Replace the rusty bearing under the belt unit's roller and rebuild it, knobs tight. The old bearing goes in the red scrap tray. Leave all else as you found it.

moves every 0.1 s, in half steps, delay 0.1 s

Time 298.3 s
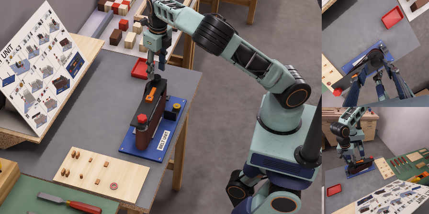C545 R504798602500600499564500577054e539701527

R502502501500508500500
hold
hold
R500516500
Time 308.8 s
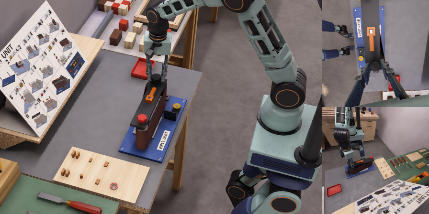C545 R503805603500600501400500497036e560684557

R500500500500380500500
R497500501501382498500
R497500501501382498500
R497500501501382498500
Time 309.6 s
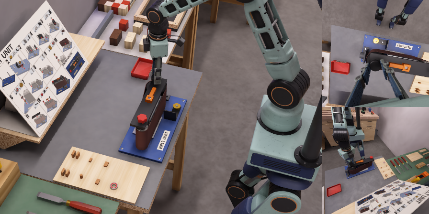C545 R503805602500600500526500403036e566684568

R498500499500380500500
R498500499500380500500
R499500497500382500500
R499500497500380500500
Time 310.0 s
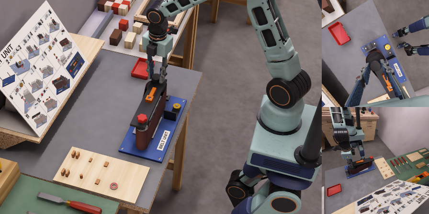C545 R503805602500600500591500460036e569684573

R500500500500380500500
R500500500500380500500
R500500500500380500500
R500500500500382500500
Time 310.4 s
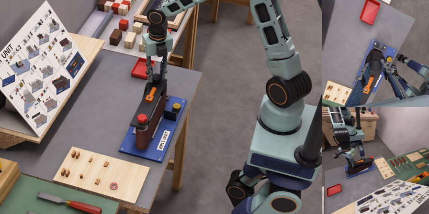C545 R504805602500600500588500547035e572685579

R500502500498390499514e520514542
R500502500500430500511
R500500500500474500500
hold
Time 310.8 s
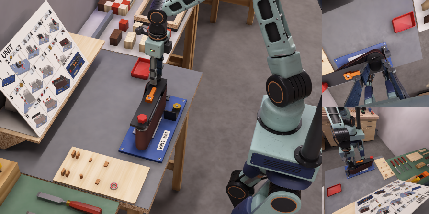C545 R504805603500600500534500594047e575687586

R500500500500510500500
R499502502500550500500
R500500500500594500500
R500498500500616500500
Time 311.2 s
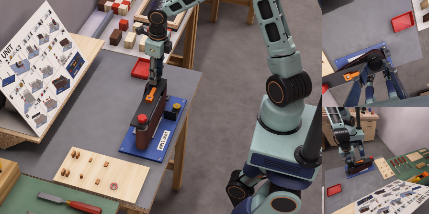C545 R504805603500600500546500589047e575687584

R502500501500620500500
R500500500500620500500
R501500498500618500500
R500500500500620500500
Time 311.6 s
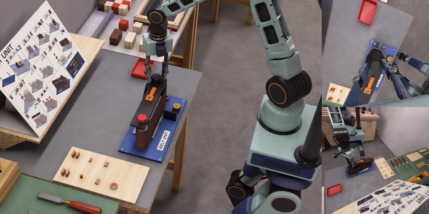C545 R504805602500600500598500520047e572685578

R500500500500622500500
R500500500500620500500
R500500500500620500500
R500500500500620500500
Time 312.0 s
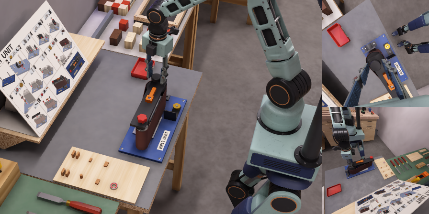C545 R503805602499600500577500437047e569684572

R500500500500620500500
R500500500500620500500
R500500500500618500500
R500500500500618500500
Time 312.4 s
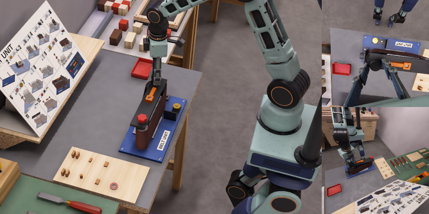C545 R503805602499600500498500400047e565683567

R501500498500620500500
R501500498500620500500
R500500500500620500500
R500500500500620500500
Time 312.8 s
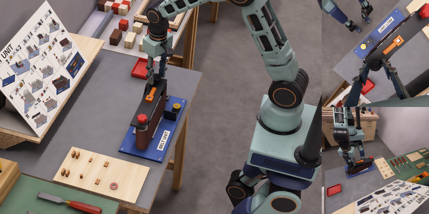C545 R503805603500600501421500439047e562684562

R500500500500620500500
R500500500500620500500
R499500502500620500500
R499500502500618500500
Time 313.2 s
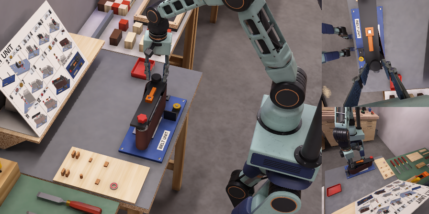C545 R503805603500600501403500524047e559684557

R500500500500620500500
R500500500500620500500
R500502500500618500500
R500500500500618500500
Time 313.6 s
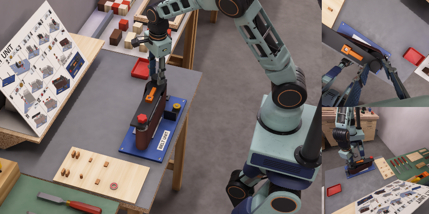C545 R504805603501600500458500591047e555686551

R500500500500620500500e483510476
R500500500500620500500
R500500500500610500478
R501500498501570498500e481514473
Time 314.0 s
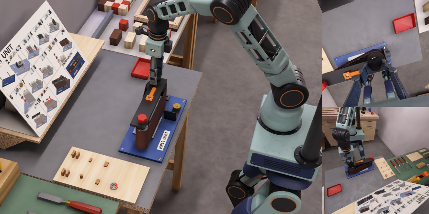C545 R504805603500600499545501589047e551688546

hold
hold
hold
hold
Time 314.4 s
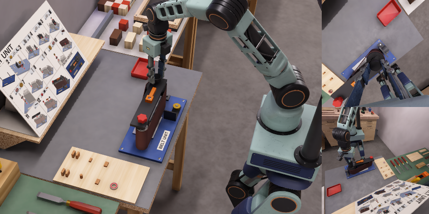C545 R504805602500600499570500571037e549690542

R500500500500500500500
hold
hold
R500500500500450500500
R500500500500400500500
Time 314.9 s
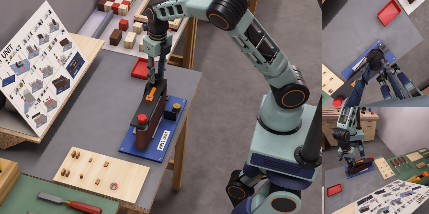C545 R504805602500600500567500575036e549690542

R500500500500384500500
R500502500500382500500
R500502500500380500500
R500502500500380500500
